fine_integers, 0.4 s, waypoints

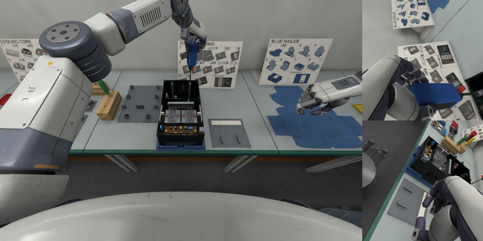R 390 -430 276, 0 0 -100, 8 100 0, 9, tips 17 30 107, 18 64 108, 6 44 74, -10 40 66, -21 39 60. L 742 -59 331, 41 11 -91, -23 97 2, 36, tips 15 -20 124, 22 -70 126, 5 -71 125, -12 -71 121, -27 -65 109. Base. Head 0 54. Camera 123 0 610, 58 0 -81, 0 -100 0
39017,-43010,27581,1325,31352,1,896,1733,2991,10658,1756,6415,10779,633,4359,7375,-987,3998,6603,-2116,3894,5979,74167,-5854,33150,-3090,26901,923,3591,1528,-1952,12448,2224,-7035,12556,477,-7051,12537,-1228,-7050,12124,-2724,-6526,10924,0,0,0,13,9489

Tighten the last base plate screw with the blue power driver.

38969,-43009,27601,1325,31346,4,929,1731,2987,10659,1722,6413,10764,630,4321,7356,-990,4000,6616,-2085,3898,5981,74212,-5901,33161,-3088,26883,928,2057,1832,-5701,11153,2102,-5039,11956,532,-5962,12130,-1228,-6667,12030,-2703,-6508,10923,2,0,-1,7,9477
